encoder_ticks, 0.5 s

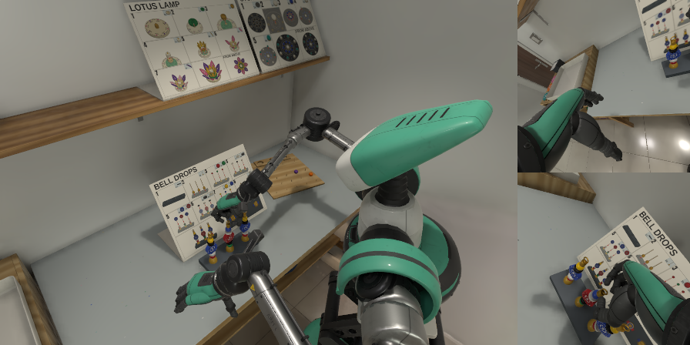R joints 116 35 -109 113 61 -69 84, 520 -43 144, 1 1 -100, 100 4 1, 13, tips 18 27 107, 17 67 108, 7 43 74, -10 40 66, -21 40 59. L joints 52 98 -27 136 81 -71 45, 415 299 231, -1 0 -100, -100 0 1, 96, tips 15 12 123, 21 -106 124, 4 -106 125, -13 -107 122, -28 -104 102. Torso joints 223. Base. Camera 180 654 883, 26 -78 -56, -95 -31 0
3367,2442,813,3330,2746,1267,3009,13,18,27,107,17,67,108,7,43,74,-10,40,66,-21,40,59,2639,3159,1743,3597,2965,1241,2564,96,15,12,123,21,-106,124,4,-106,125,-13,-107,122,-28,-104,102,223,0,0,2048

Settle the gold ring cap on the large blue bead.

3352,2440,806,3329,2725,1274,3020,14,18,27,107,18,67,108,7,44,73,-10,40,65,-21,40,59,2639,3159,1743,3597,2965,1241,2564,96,15,12,123,21,-106,124,4,-106,125,-13,-107,122,-28,-104,102,223,0,0,2048
